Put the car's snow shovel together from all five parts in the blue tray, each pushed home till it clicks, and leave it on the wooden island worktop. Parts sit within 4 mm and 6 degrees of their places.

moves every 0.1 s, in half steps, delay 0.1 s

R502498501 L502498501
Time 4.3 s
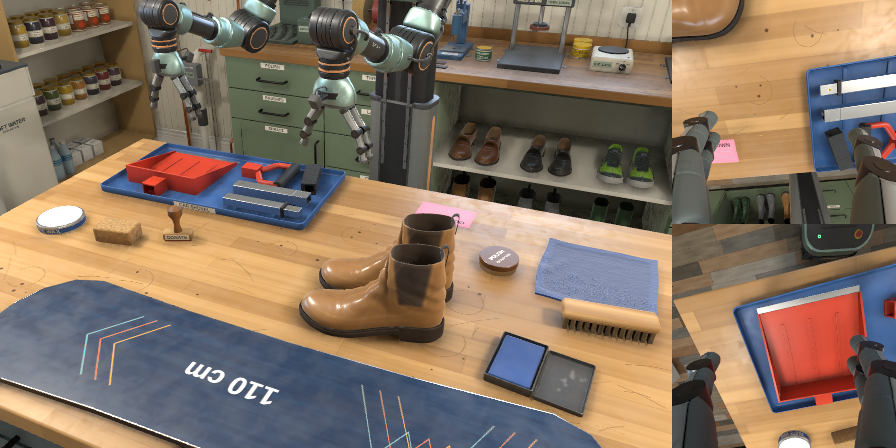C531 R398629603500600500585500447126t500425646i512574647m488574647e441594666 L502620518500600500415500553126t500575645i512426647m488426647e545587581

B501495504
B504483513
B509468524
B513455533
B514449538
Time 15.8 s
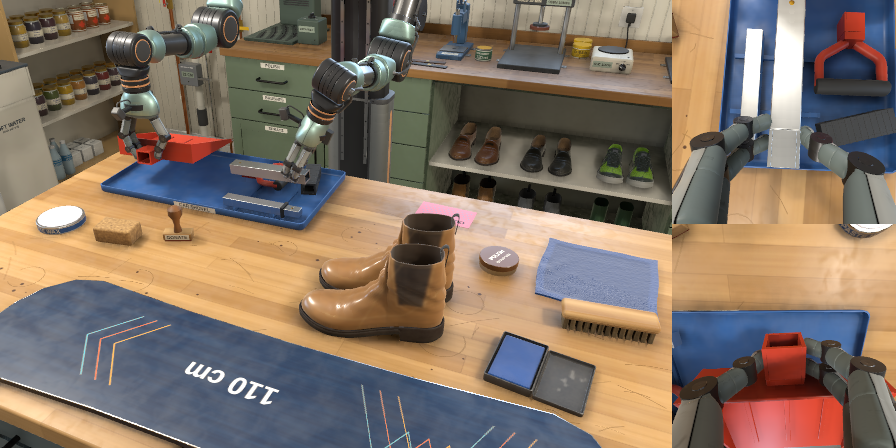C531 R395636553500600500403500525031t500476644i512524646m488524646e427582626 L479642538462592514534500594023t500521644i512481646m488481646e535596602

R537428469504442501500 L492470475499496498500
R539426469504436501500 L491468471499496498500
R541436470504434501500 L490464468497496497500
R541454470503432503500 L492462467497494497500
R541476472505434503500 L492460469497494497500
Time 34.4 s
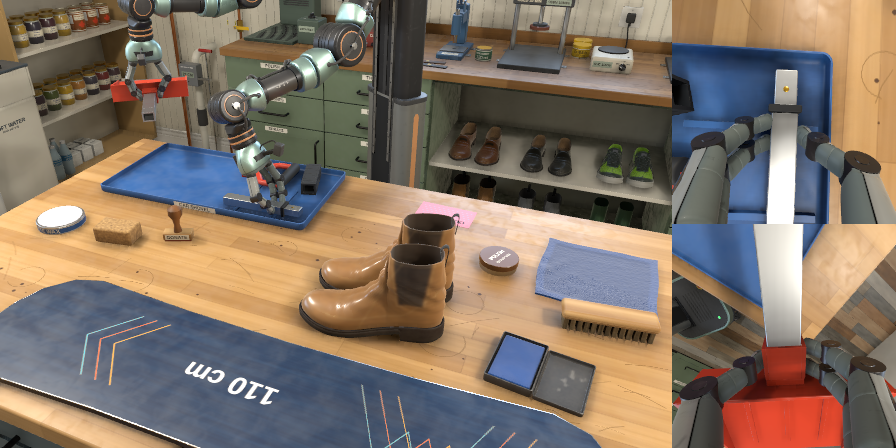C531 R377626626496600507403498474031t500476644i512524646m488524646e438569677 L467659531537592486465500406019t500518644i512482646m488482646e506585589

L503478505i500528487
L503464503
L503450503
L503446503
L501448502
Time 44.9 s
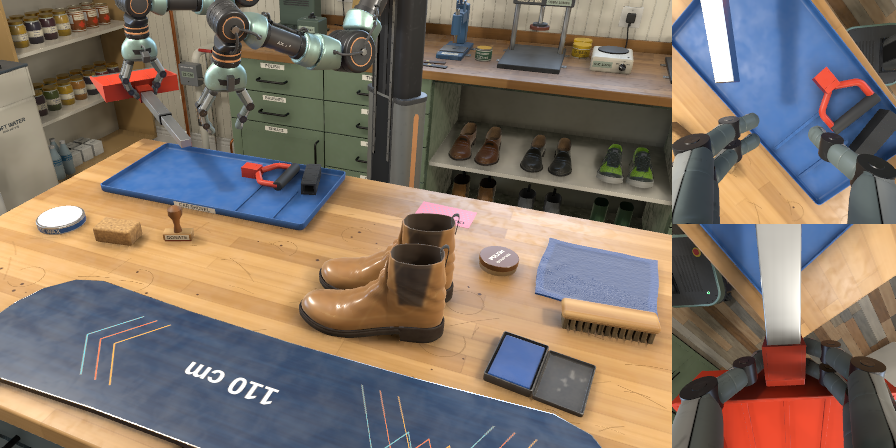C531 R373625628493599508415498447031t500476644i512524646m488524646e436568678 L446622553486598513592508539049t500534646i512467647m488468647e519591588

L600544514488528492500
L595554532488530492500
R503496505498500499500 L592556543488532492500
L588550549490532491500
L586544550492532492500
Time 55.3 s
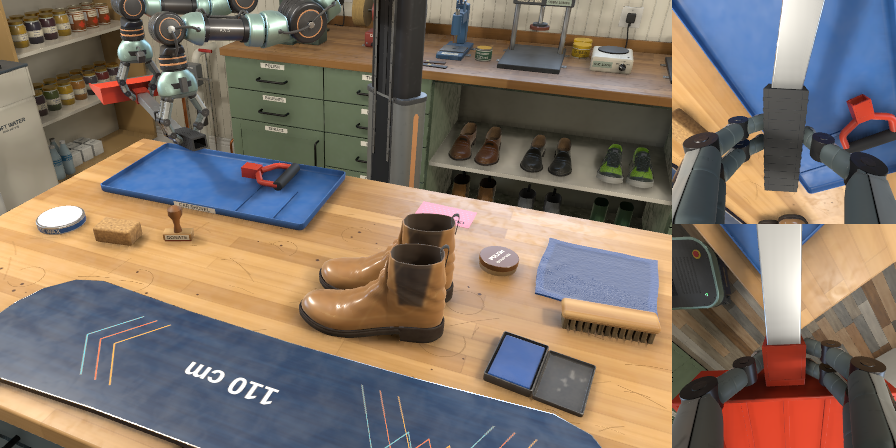C531 R367630638497600501416498446031t500476644i512524646m488524646e433574686 L415630561505599490580502560029t500523644i512477646m488477646e484574603

L501500504514516510500
L499498504511512507500
L498498506507508504500
L498498506
hold
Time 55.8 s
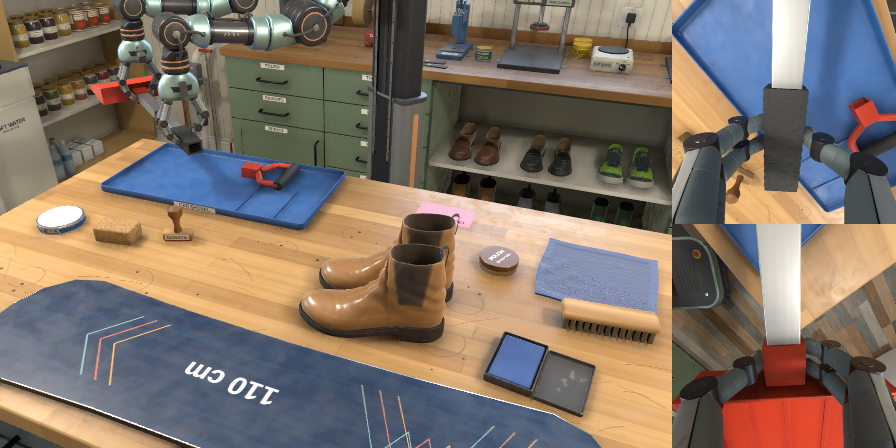C531 R367630638497600501416498446031t500476644i512524646m488524646e433574686 L414630562499600498585502552029t500523644i512477646m488477646e486574601

hold
hold
R513494489 L496496515
R521496477 L488496530
R523496469 L484496535
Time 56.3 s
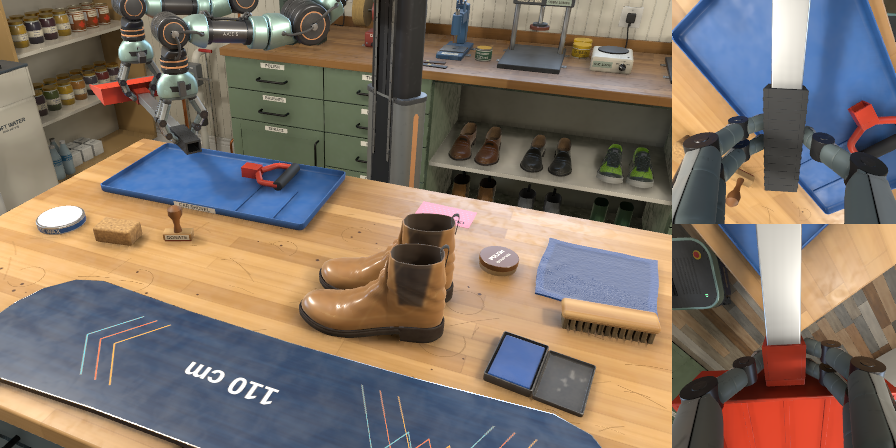C531 R369630635497600501416498446031t500476644i512524646m488524646e434573685 L412630565499600498585502552029t500523644i512477646m488477646e485574602

R522494471 L485496533
R522494471 L483496533t500467484i500529488m500530487
R522494471 L485498533
R522494471 L485498533
R522494473 L485496531
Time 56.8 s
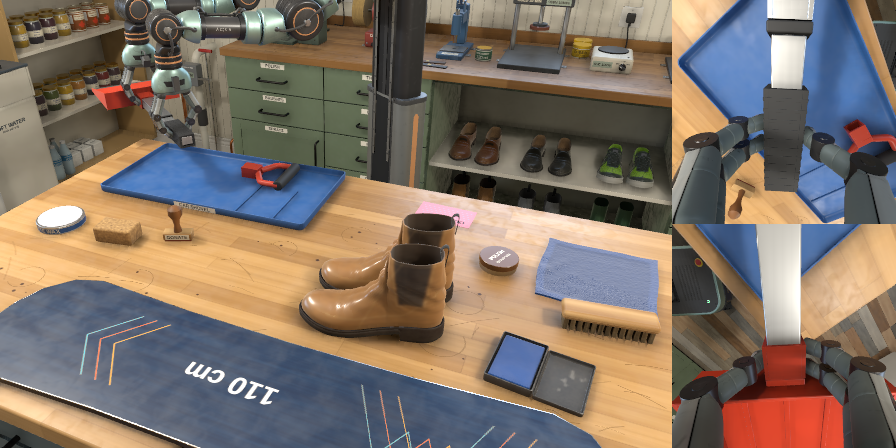C531 R374630627497600501416498446031t500476644i512524646m488524646e436570680 L407630573499600498585502552029t500523644i512477646m488477646e481571607

R517494482 L492494523
R510494494 L499496510
L502498507
R507494498 L500498508
hold
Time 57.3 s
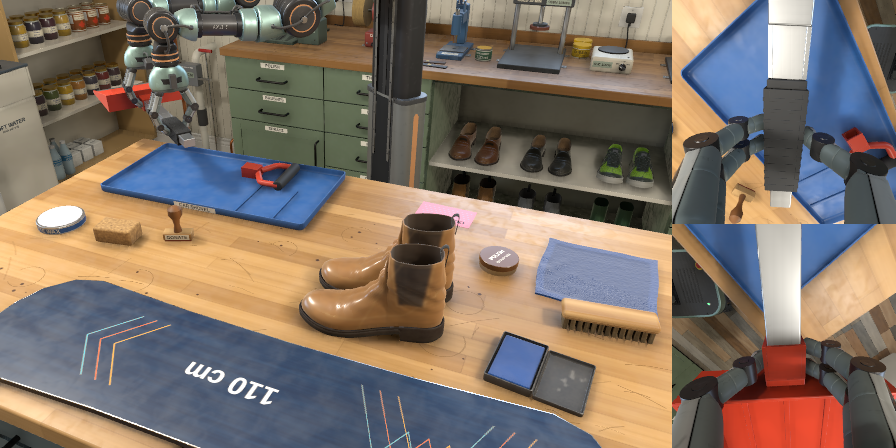C531 R375630624497600501416498446031t500476644i512524646m488524646e436569678 L405630576499600497585502552029t500523644i512477646m488477646e480570608

hold
L502496509
hold
Lt500474489i500522491m500523491
L502496507t500491498i500508498m500508498
R506494500 L503496505t500501500i500499500m500499500
R506494502 L503496503t500502500i500498500m500498500
R505494503 Lt500503500i500497500m500497500
L506496502t500503500i500496500m500496500
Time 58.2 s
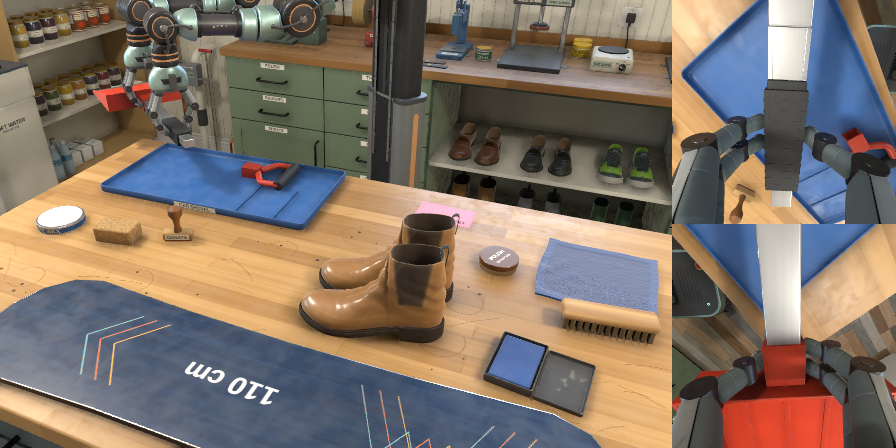C531 R375630624497600501416498446031t500476644i512524646m488524646e436569678 L405630576499600498585502552035t500527645i512474646m488475646e480570608

L506492502t500508500i500493500m500493500
L508468500t500506500
L515446500500494500500
R503494503 L544462499502478501500m500498500
L575488499504462501500
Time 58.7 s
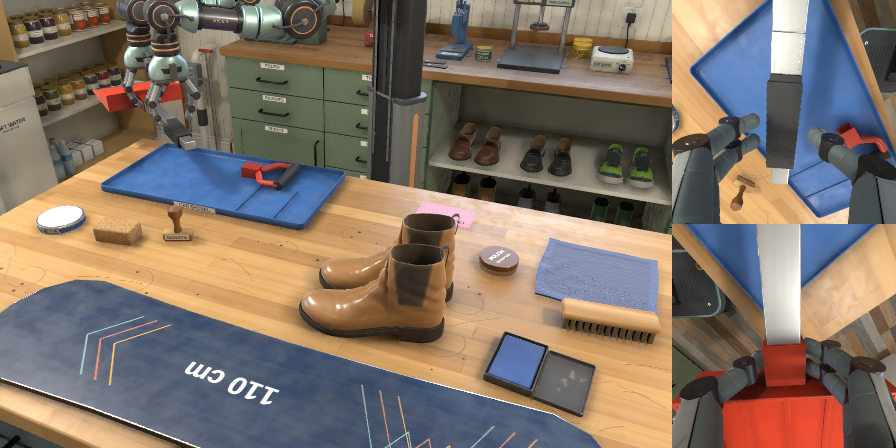C531 R375630624497600501416498446031t500476644i512524646m488524646e436569678 L409623575499600498581502558048t500533645i512468646m488468646e483574609

L599514500504452501500
L609538504504450499500
L611558509504452499500
L607568512501458498500
L593568515501466498500
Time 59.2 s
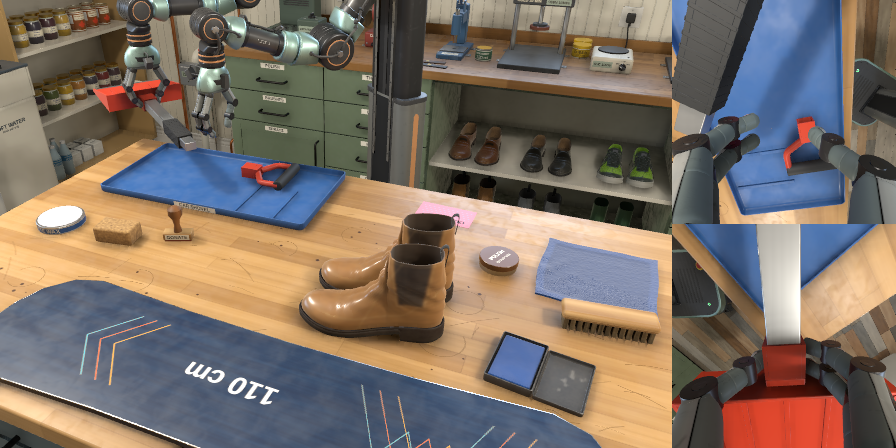C531 R376630624497600501416498446031t500476644i512524646m488524646e436569678 L437634577498600501549500587049t500533645i512468646m488468646e505595616

L583564514501470498500
L559554512499478498500
L531550508
L511538505
L501516502500500500500
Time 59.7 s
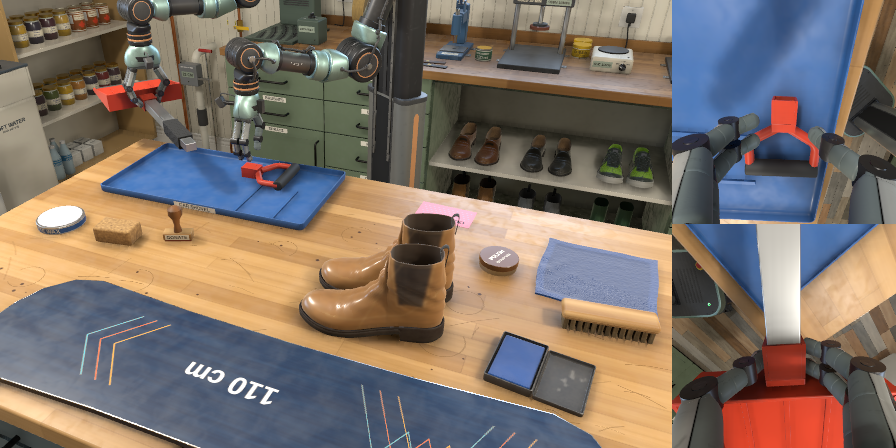C531 R376630624497600501416498446031t500476644i512524646m488524646e436569678 L450649579499600500534500594049t500533645i512468646m488468646e518602620

hold
hold
hold
hold
hold
L499496502
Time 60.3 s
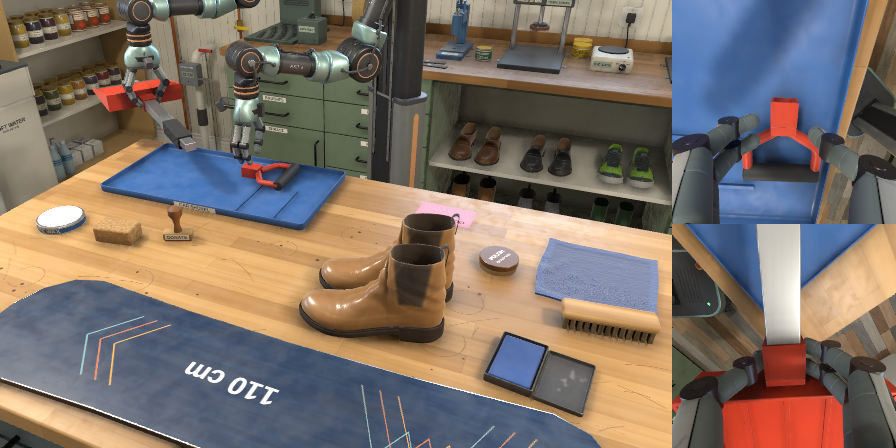C531 R376630624497600501416498446031t500476644i512524646m488524646e436569678 L450649579499600500534500594049t500533645i512468646m488468646e518602620

hold
hold
hold
L501500502
L501506502
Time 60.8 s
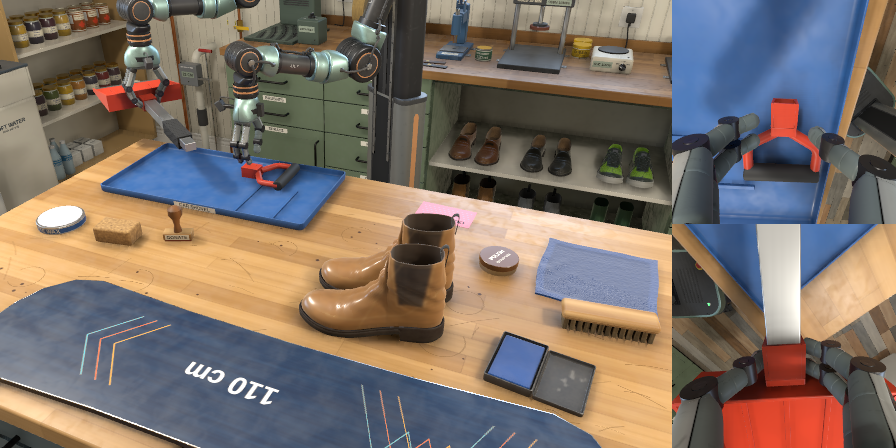C531 R375630624497600501416498446031t500476644i512524646m488524646e436569678 L449650579499600500534500594049t500533645i512468646m488468646e517602620

L501508502500498500500
L501510502
L500510500
L500510500
L501508502
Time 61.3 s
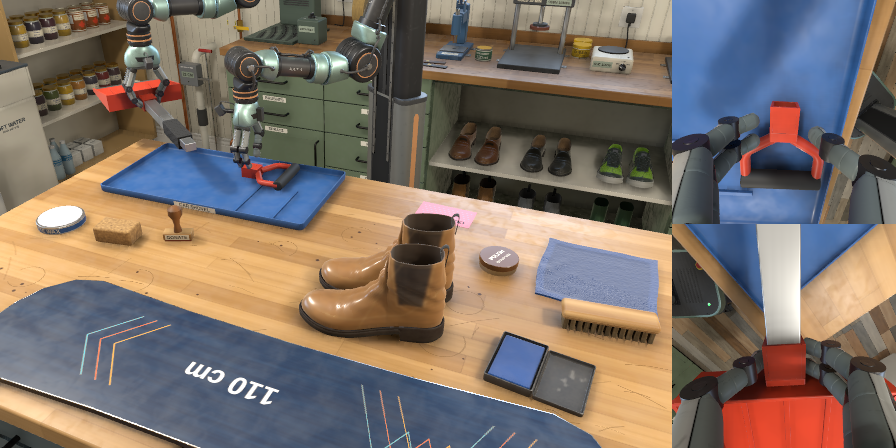C531 R376630624497600501416498446031t500476644i512524646m488524646e436569678 L449653579500600500533500594049t500533645i512468646m488468646e517602620

L501508502500500500500
L501508502
L502508501
L502508501
L503510503
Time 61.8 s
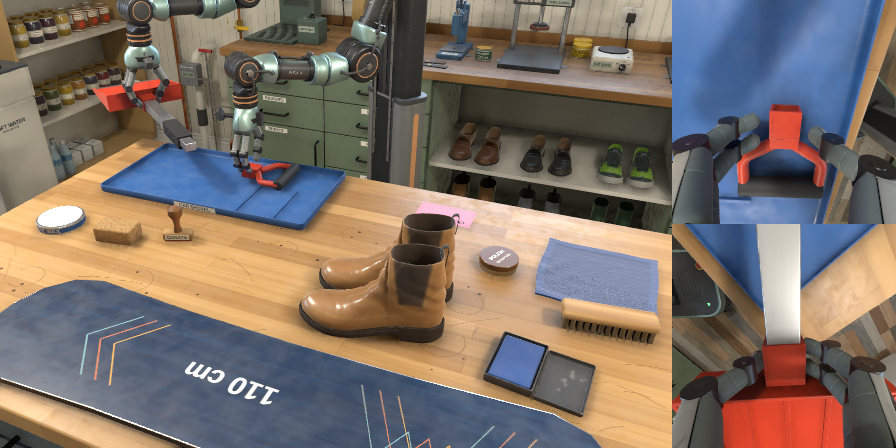C531 R375630624497600501416498446031t500476644i512524646m488524646e436569678 L449656579500600500533500594049t500533645i512468646m488468646e517602620

L503510503
L501510502
L502508501
L502508501
L501506502
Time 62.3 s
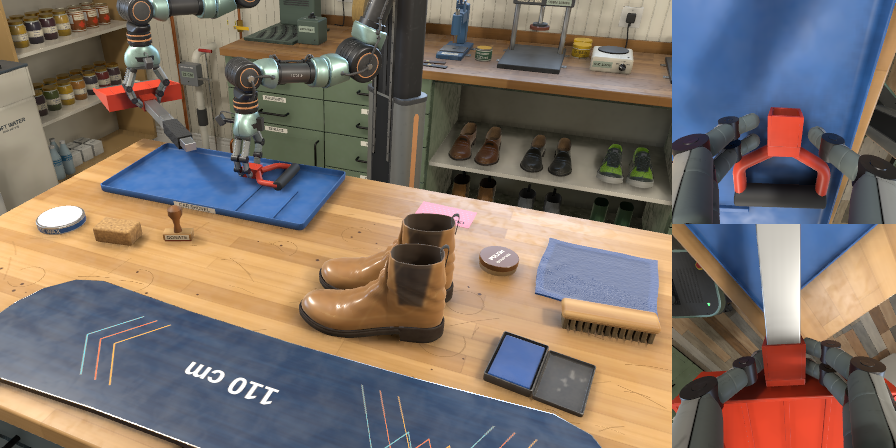C531 R376630624497600501416498446031t500476644i512524646m488524646e436569678 L449659579500600500533500594049t500533645i512468646m488468646e518602620

L503502503
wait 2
Lt500499501i500502500m500502500
Lt500496500i500504500m500505500
Lt500496500
Lt500495500i500504500m500505500
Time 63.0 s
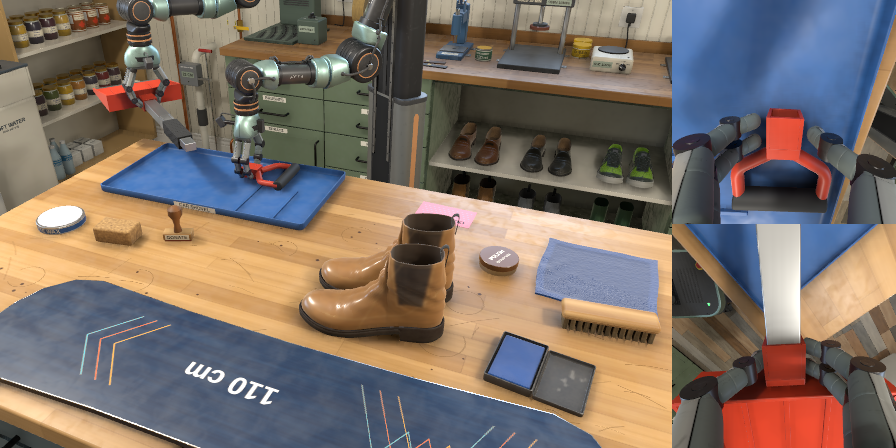C531 R376630624497600501416498446031t500476644i512524646m488524646e436569678 L449660579500600500533500594043t500531645i512470646m488471647e518602620

Lt500496500i500504500m500505500
Lt500496500i500504500m500505500
Lt500496500i500504500m500505500
Lt500496500i500504500m500505500
Lt500496500i500504500m500505500
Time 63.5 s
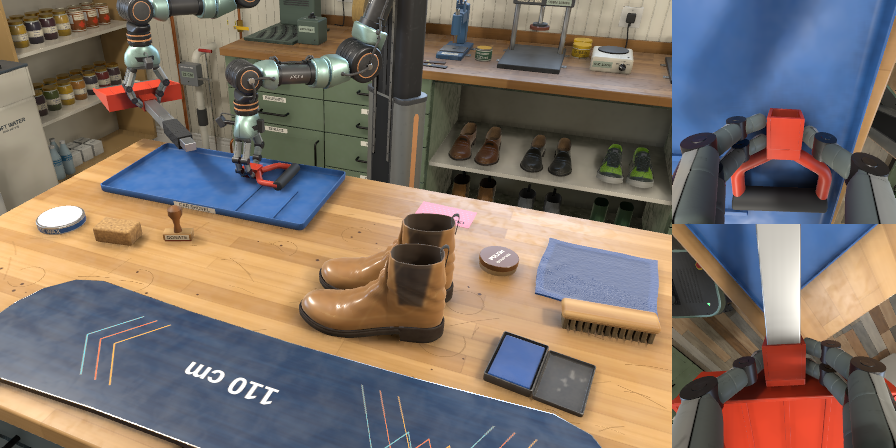C531 R375630624497600501416498446031t500476644i512524646m488524646e436569678 L449660579500600500533500594032t500525645i512476646m488477647e518602620

Lt500501500i500504500m500499500
Li500504500
Lt500489497i500507498m500509497
Lt500473490i500517494m500521493
Lt500463481i500526489m500529488
Li500526488
L502490501t500465480i500528488m500530487
